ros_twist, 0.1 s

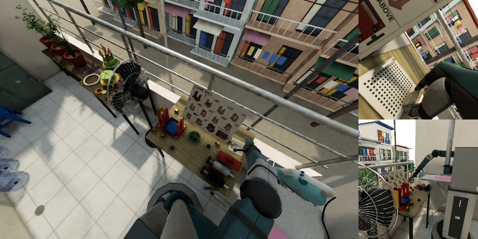R 152 703 24, 20 3 -98, -12 99 0, 20, tips 16 21 124, 15 68 126, 6 43 69. Base. Head 125 61. Camera -98 227 895, -28 40 -87, 82 57 0

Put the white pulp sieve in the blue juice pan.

twist: {linear: {x: -0.003, y: 0.031, z: 0.002}, angular: {x: 0.15, y: -0.49, z: 0.63}}
gripper: {position: 0.005}
thumb: {thumb_x: 0.000, thumb_y: 0.000, thumb_z: 0.000}
index: {index_x: 0.000, index_y: 0.000, index_z: 0.000}
middle: {middle_x: 0.000, middle_y: 0.000, middle_z: 0.000}
cmd_vel: {linear: {x: 0.000, y: 0.000}, angular: {z: 0.00}}
head: {pan: 0.00, tilt: 0.00}
